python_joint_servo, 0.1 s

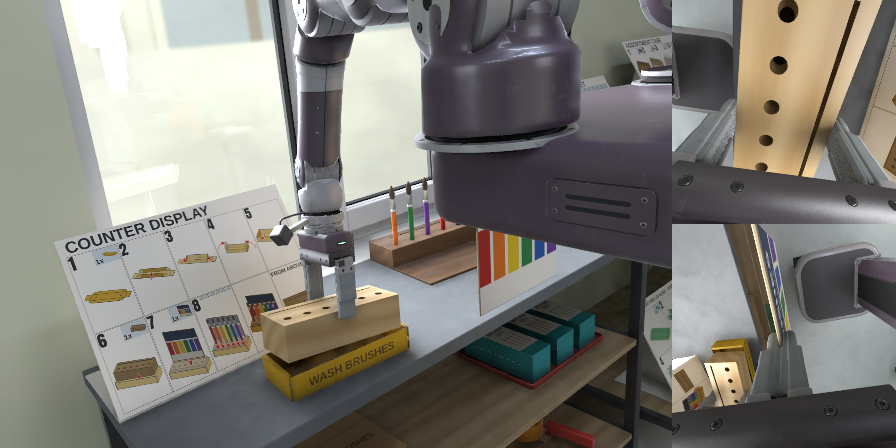R joints -12 19 16 143 -7 1 -71, 275 -145 299, 1 0 -100, -100 0 -1, 2. L joints -16 75 3 80 -9 29 -71, 473 92 111, -10 10 -99, 99 -7 -11, 86. Torso joints 844. Base. Camera -231 569 502, 78 -56 -29, -61 -79 -11
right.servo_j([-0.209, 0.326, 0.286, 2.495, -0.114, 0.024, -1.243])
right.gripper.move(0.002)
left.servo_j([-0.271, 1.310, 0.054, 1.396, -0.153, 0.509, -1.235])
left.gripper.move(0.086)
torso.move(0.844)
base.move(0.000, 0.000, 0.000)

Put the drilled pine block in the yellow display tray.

right.servo_j([-0.208, 0.326, 0.286, 2.496, -0.114, 0.022, -1.244])
right.gripper.move(0.000)
left.servo_j([-0.285, 1.317, 0.057, 1.390, -0.150, 0.504, -1.223])
left.gripper.move(0.076)
